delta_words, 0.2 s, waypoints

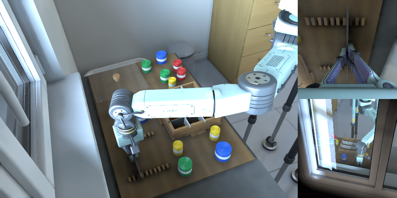R -107 736 476, 0 100 0, -94 0 -33, 3. Base. Camera 781, -5 70 71, 100 7 0

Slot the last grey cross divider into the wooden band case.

R right 5 up 60 away 7 tipnear 1 cw 6 close 3 B499500500
